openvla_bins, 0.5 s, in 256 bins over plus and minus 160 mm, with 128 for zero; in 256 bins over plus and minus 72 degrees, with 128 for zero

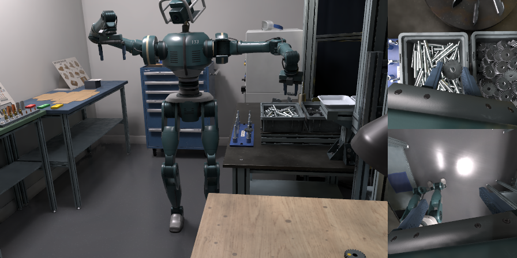R -430 -379 1851, 4 95 30, -100 2 7, 110. L 500 -188 1798, 17 73 66, 92 13 -38, 41. Base. Camera 1410, -4 -95 -30

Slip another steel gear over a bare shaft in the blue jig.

128 128 128 128 128 128 255 28 154 101 118 183 160 71 128 128 128
